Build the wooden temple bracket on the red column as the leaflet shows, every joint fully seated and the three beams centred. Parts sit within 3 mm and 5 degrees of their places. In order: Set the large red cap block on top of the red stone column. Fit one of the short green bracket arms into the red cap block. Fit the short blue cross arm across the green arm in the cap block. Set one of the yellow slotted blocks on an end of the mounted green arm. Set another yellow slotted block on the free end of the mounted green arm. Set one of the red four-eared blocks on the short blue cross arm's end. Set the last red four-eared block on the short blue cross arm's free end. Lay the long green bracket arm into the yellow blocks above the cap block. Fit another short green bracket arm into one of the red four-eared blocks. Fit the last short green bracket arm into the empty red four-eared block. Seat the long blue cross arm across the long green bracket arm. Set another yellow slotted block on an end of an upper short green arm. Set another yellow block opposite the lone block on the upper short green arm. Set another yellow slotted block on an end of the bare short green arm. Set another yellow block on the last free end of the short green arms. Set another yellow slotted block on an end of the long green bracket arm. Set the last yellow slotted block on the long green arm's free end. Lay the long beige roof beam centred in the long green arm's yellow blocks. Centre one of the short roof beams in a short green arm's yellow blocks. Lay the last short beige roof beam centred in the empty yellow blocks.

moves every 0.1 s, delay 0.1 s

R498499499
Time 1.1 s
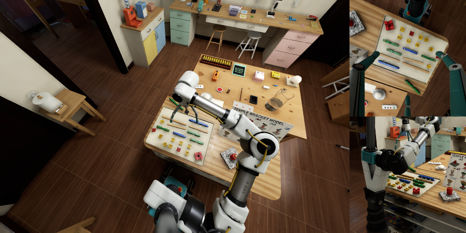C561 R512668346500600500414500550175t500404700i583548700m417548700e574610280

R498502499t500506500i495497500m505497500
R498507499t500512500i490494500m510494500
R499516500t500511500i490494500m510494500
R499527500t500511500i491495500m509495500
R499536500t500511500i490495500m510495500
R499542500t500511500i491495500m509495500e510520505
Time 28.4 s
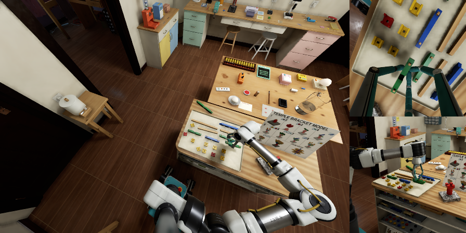C561 R608734317500600500538500592011t500483699i507507697m495507698e627642229

hold
hold
R505495497500502500500
R512490494500505500500
R527482488499509500500e503493484
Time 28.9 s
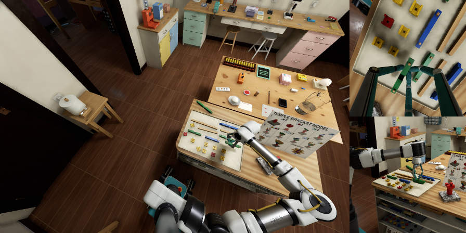C561 R608734317500600500538500592011t500482700i507506697m495506698e627642229

R540474482498513500500e504491477
R552468477498517499500t500512496i498493499m502490498e504489473
R558465475498519500500
R561463473497520500500
R562464473497520500500
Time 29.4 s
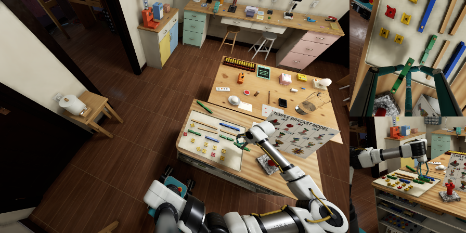C561 R623725311500600498553502585011t500482700i507506698m495506698e628639221

R563467472497520500500
R565471471497521500500e501495486
R566478471497521500500i500493499m502490498e501497490
R568485470497522500500e500498496
R569493469497522501500e500502501
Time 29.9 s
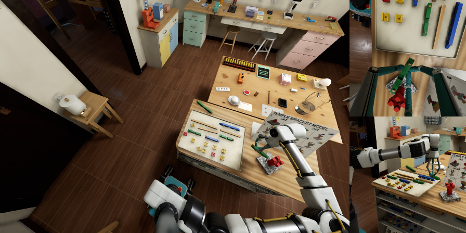C561 R651713299497600495576505565011t500482700i507506698m495506698e629637214

R569496470498522501500
R564499472498521501500
R555503475498518500500
R539507482498513500500
R523507489499508499500
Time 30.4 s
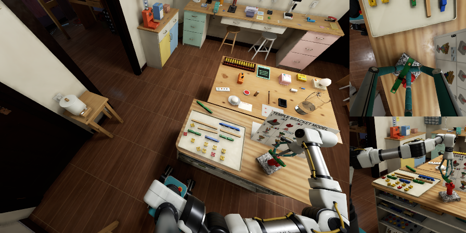C561 R673713289493600493590509543011t500482700i507506698m495506698e628638215

R510505494
hold
hold
hold
hold
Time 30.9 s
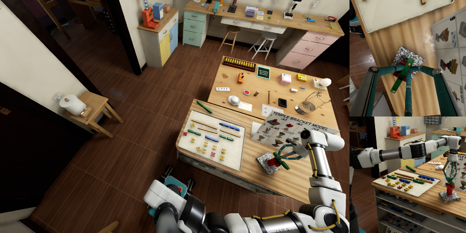C561 R679715287493600493593509537011t500482700i507506698m495506698e628640217

R498499499
R499501499
R499502499
R499503499501500500500
R498502499
R498502499
R498503499
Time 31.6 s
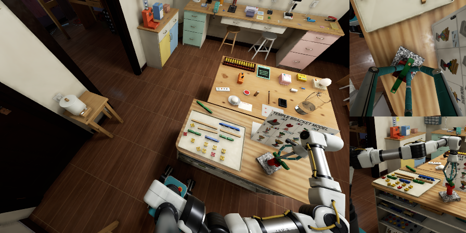C561 R680716286494600494593508537011t500482700i507506698m495506698e629640216

R498504500
R498504499
R498503499
hold
hold
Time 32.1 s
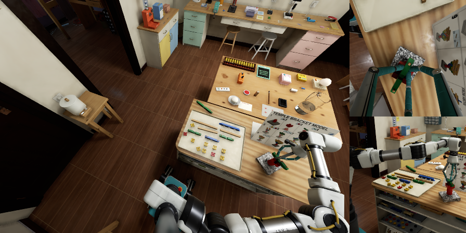C561 R679718286493600494593508537011t500482700i507506698m495506698e629641216

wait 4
R498498499
hold
hold
R498499499
R498501499
R498503499
R498504499
hold
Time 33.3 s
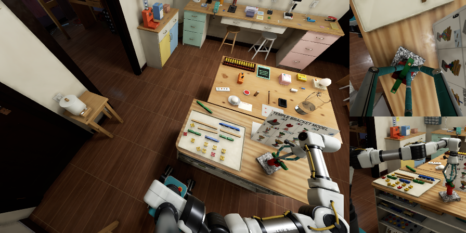C561 R679719286493600494593508537011t500482700i507506698m495506698e629642216

Rt500510497i500494499m501493499
R499500499t500503499i500498500m500498500
Rt500499500i500501500m499500500
Rt500499500i501501500m498501500
Rt500499500i502501500m497501501
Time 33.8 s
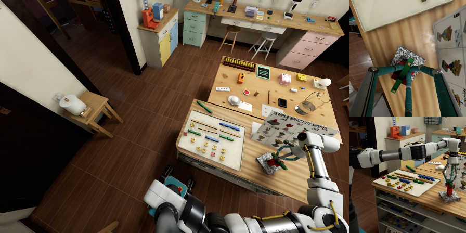C561 R680720286494600494593508537012t500480700i507507698m495506698e629642216

Rt500498500i503501500m496502501
Rt500495499i507503500m491504501
Rt500495500i508504501m485507502
Rt500498500i507503501m483507502
Rt500502500i504501501m485506502
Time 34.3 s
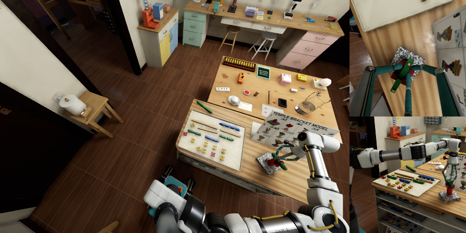C561 R680720286494600494593508537028t500474700i516510698m487509698e629642216

Rt500503500i503500501m488505503
R498497499m496501502
R498492500t500502500m504498500
R498483499502500497500m506497499e500494494
R497475499504500495500m505498499e500490485
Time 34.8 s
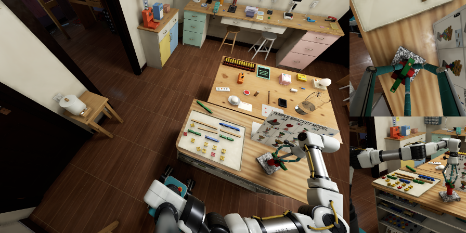C561 R680720286493600494593509537036t500477700i519511700m476513700e629642216

R497472498506500494500
R496474498506500495500
R497482499
hold
hold
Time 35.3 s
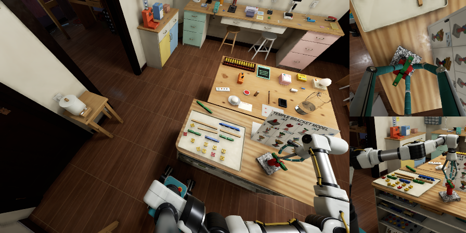C561 R679710286500600500593500537032t500478700i519511700m480512699e629638208

hold
hold
R493498502500498500500t500498500i502502500m499501500
R484499505500497500500
R469499512500494499500
R455500517500491499500
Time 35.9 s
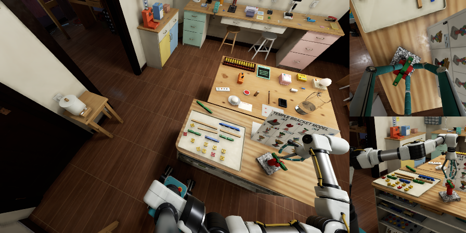C561 R678710287500600500592500538035t500476700i521512700m480512699e629638208

R443500523500489500500e500499502
R436500526500487500500e498496504
R432502527500487500500e499495508
R431505527500486500500e500498511
R431508527500486501500e498499515
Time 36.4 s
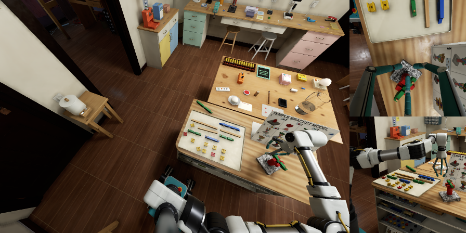C561 R659711295501600500586499551036t500476700i521513700m479512699e629637207

R432511527500486501500e499499519
R432513527500486501500e498499522
R432514527500487501500e497498525
R432515527500487500500
R432515527500487500500
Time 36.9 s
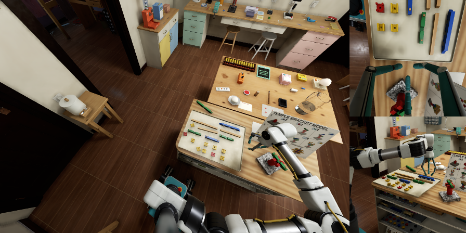C561 R633715306501600500575500566036t500476700i521513700m479512699e628636214

R431515528500486500500
R432515528500486501500e492501538
R432515528500486501500e490500540
R432514527501486501500e488500541
R432514527501487500500
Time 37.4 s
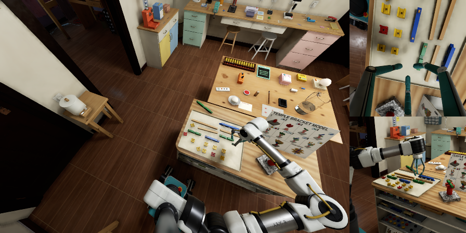C561 R605722318500600499561500579036t500476700i521513700m479512699e625635232

R432514527501487500500
R432515527500487500500
R433515527500486501500e479506547
R439517524500488501500e478505544
R447517521501489500500e480508538
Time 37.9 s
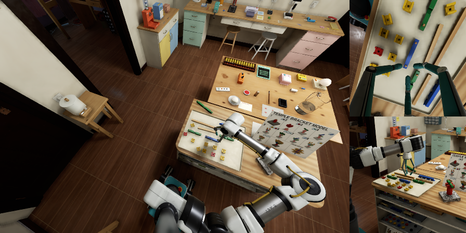C561 R580728329500600500546500589036t500476700i521513700m479512699e618636250

R462516514e486508526
R476513509501495500500
R488508504
hold
hold
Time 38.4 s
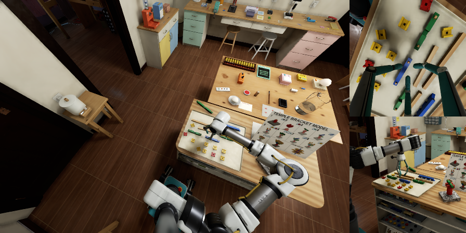C561 R569733333500600500538500592036t500476700i521513700m479512699e614638256

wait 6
R499499500
hold
hold
R499503500
R499507500
R499515500
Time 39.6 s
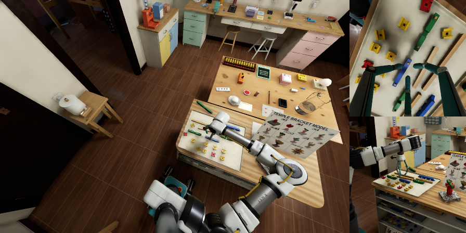C561 R569734334500600500538500592036t500476700i521513700m479512699e614639257

R499521500
R499524500
R499524500
R499518500
R499512499
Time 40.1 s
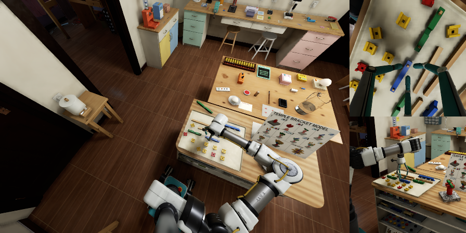C561 R569742334500600500538500592036t500476700i521513700m479512699e614644258

hold
hold
hold
Rt500503500i498498500m502498500
Rt500505500i496497500m504497500
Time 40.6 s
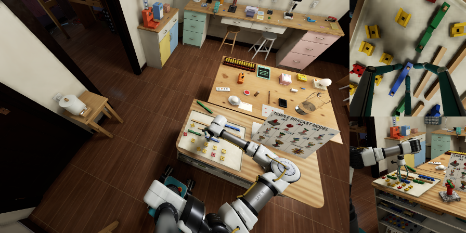C561 R569745334500600500538500592036t500476700i521512700m479512699e614645258

Rt500505500i496497500m504497500
Rt500505500i495498500m504498500
Rt500505500i495498500m504498500
Rt500501500i495497500m504498500
Ri496497500m500499500
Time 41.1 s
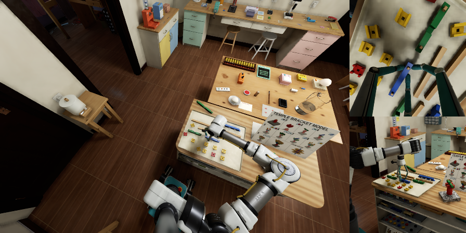C561 R569745334500600500538500592022t500483700i514509700m485509700e614645258

Ri495496500m499500500
Rt500506498i497497498m505497498
Rt500511496i493495496m511493496
Rt500514496i489492495m514491495
Rt500513496i491491496m508492497
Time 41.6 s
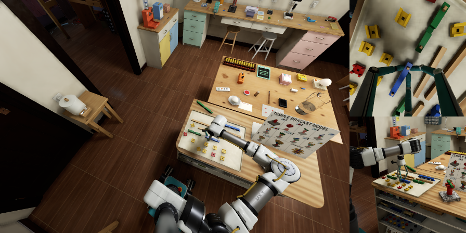C561 R569745334500600500538500592014t500483699i509508698m491508698e614645258

Ri494490497m503491498
Ri497490497m501491498
Rm501490498
Ri493492496m507492496
hold
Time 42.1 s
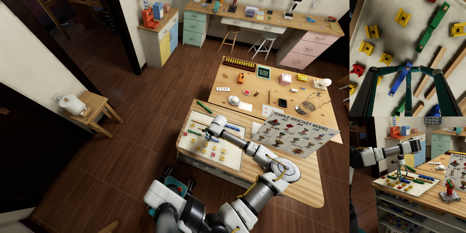C561 R569745334500600500538500592011t500483699i506507698m493507698e614645258

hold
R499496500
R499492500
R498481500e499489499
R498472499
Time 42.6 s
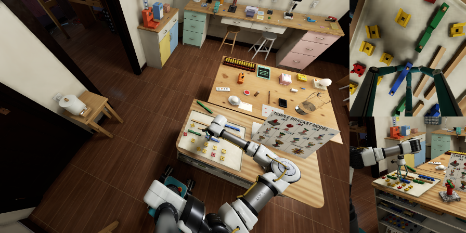C561 R569744334500600500538500592011t500483699i505507697m494507697e614645258

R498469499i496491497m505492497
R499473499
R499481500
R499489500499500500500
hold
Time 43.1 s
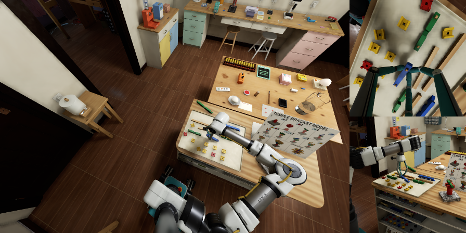C561 R569735334500600501538499592010t500483699i505507697m495507697e614639257

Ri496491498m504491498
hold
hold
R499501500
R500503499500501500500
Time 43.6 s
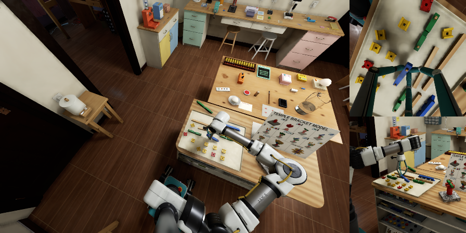C561 R569734334500600500538500592010t500483699i505507697m495507697e614639257

R500508499
R501511498i497490497
R502514498500501500500
R502515498
R502513498500502500500i494492497m506493497
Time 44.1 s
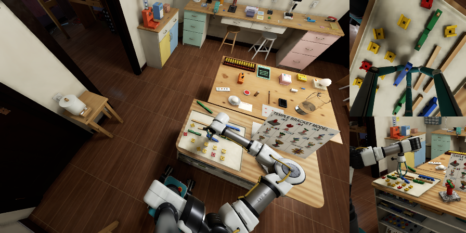C561 R570739333500600500539501592010t500483699i505507697m495507697e614642257

R501509498t500509498i495494498m504495498
R500505499t500503499i498498499m501498499
Rt500499500i501500500m499500500
Rt500499500m499500500
Rt500499500i502500500m498501500
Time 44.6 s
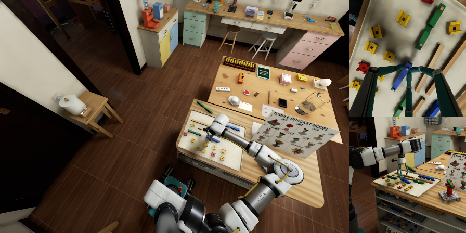C561 R570741333500600500541501591013t500481700i506508698m494508697e615643257

Rt500498500i502501500m497501500
Rt500495499i508503500m492503500
Rt500493500i511504501m489504501
Rt500496500i510503501m490503501
Rt500500501i507501501m494501501
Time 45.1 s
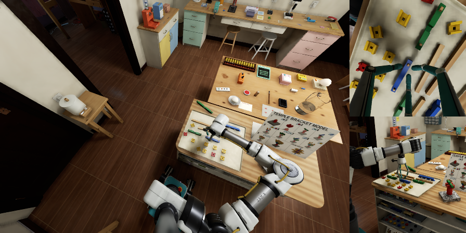C561 R570741333500600500541500591033t500474699i517512698m482512698e615643257

Rm497500501
R498497499t500501500
R498494499m499500501
R498487500
R499481500e500489497
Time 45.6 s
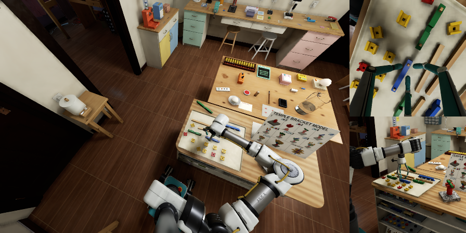C561 R570740333500600500541501591035t500476700i520512699m479512700e615643257

R499479500
R499480500
R499486499
hold
hold
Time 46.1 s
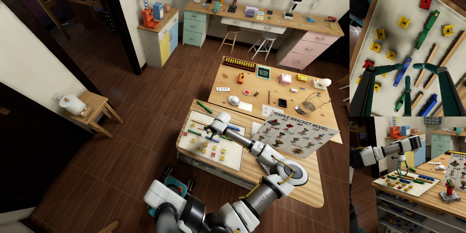C561 R570734333500600500541500591035t500476700i520512699m479512700e615639256

hold
hold
R498503500500499499500
R497507500
R496516500500498500500
R495522501501498500500
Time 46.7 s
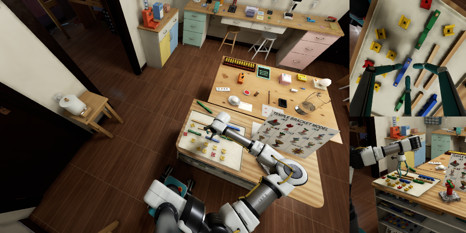C561 R570736333500600500540500592035t500476700i520512699m479512700e614640257

R496525500
R497524500
R498518500
R499512499
R499506499
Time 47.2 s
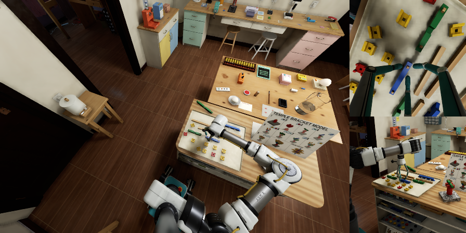C561 R569744333500600500538500592035t500476700i520512699m479512700e614645258

hold
hold
Rt500503500i499499501m503498500
Rt500505500i497498501m505497500
Rt500505500i496498500m505497500
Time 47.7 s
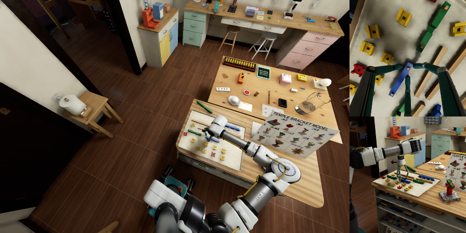C561 R569745333500600500538500592032t500478700i520511700m481511700e615645258

Rt500505500i495497500m505497500
Rt500505500i495497500m505497500
Rt500501500i495497500m505497500
Ri495497500m500500499
Ri495496499
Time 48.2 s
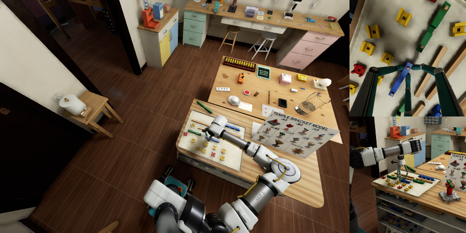C561 R569745333500600500538500592020t500482700i513508700m488508700e615645258

Rt500507498i497497498m505496498
Rt500512496i493495496m512492496
Rt500514495i489492495m515490495
Ri490491496m509491496
Rt500512497i494490497m504490498
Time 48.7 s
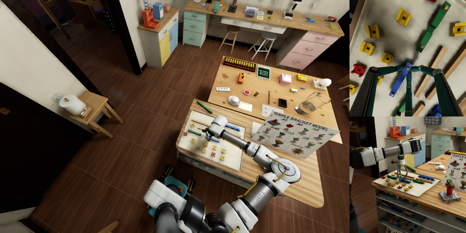C561 R569745333500600500538500592011t500483699i506507698m495507698e615645258

Ri496490497m502490498
Rm502489497
Rt500513496i497490497
hold
Ri498490498m501490498
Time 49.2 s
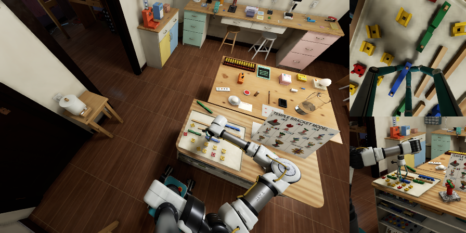C561 R569745333500600500538500592010t500482700i507506698m495506697e615645258

R498496500
R498492500i499490498
R498481500e500489498
R499472500i500490498m500489498e500485497
R499469500e500483496
R499472499
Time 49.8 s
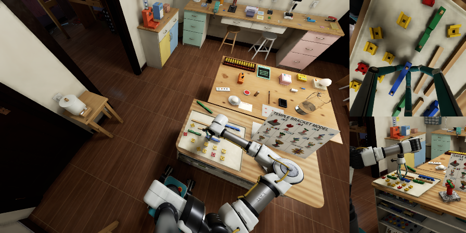C561 R569738333500600501538499592011t500481700i507505698m494505698e614641257

R499481499499500500500
hold
R499495500
hold
hold
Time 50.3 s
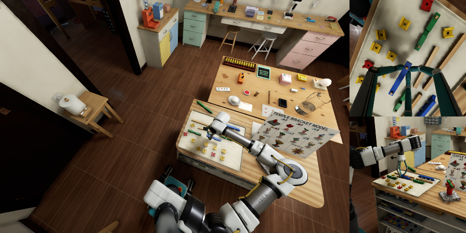C561 R569734333500600500538500592011t500481700i507505698m494505698e614639256

hold
R504496497500499500500
R511492493500497500500t500515495
R525486485500494500500
R538481478499492500500
R550477472498490499500e521491458
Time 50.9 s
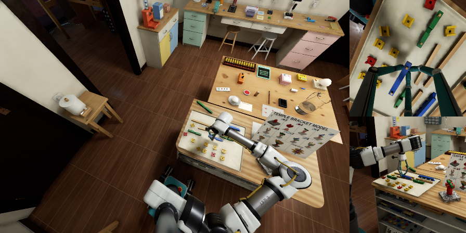C561 R573732331500600500535500594011t500481700i507505698m494505698e616638254

R556475469498488499500e521492454
R559473467498487499500e520492451
R560473467498487499500e518494451
R561473466498487500500
R561473466498487499500
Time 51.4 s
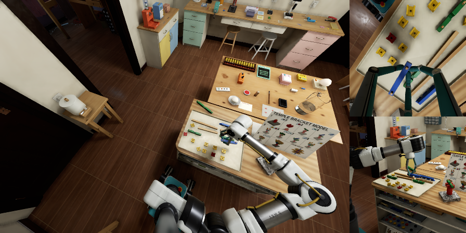C561 R595723319501600498520502598011t500481700i507505698m494505698e623635236

R561473466498487499500
R560473466498487499500e509500459
R560473467497487499500e506499462
R560473467498487499500e505499464
R561477466498487499500e505503466
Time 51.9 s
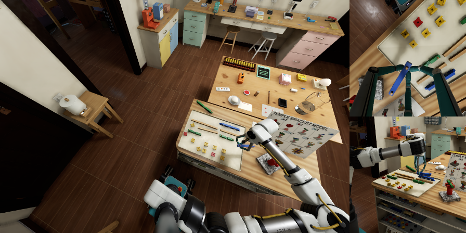C561 R621712305502600496501504600011t500481700i507505698m494505698e628635217

R562481465498486498500e504506466
R563487465498486498500e503506469
R563491464498486498500
R564495465498486498500
R564497464498486498500
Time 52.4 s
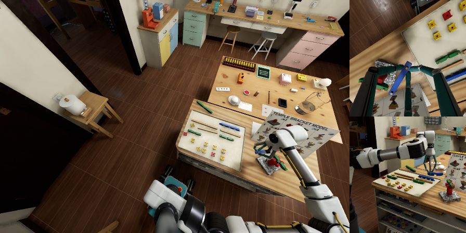C561 R643707293504600494485506599011t500481700i507505698m494505698e629636206

R563499464498486498500
R560501466498487498500e500509484
R551505471499489498500e500505488
R539510477499492498500e501506491
R524512486
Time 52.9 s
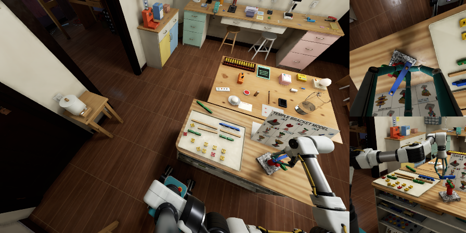C561 R666708280506600493468508594011t500481700i507505698m494505698e629639199

R511512492499497499500
R504508497
R500504499500499499500
hold
hold
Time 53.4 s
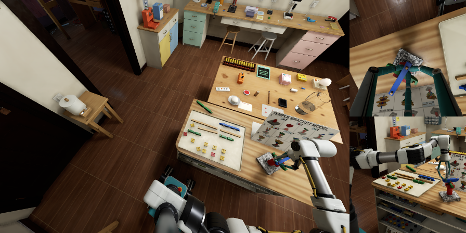C561 R671712278508599493465509593011t500481700i507505698m494505698e629641198

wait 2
R498500500
R498501500
hold
R498501499
R498502499
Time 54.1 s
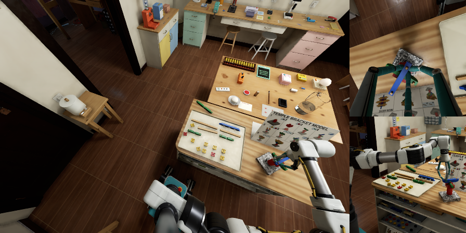C561 R671713278508599493465509593011t500481700i507505698m494505698e629641197

R499505499
R499507500
R499507500
R498506501
R498505500501501500500
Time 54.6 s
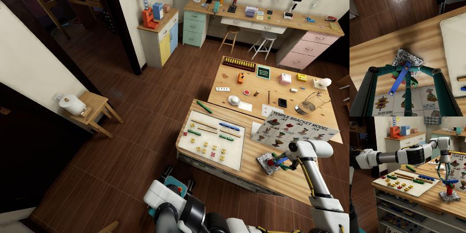C561 R671715278508599493465509593011t500481700i507505698m494505698e629642197

R498505500
R499506500
R498504500500500500500
hold
hold
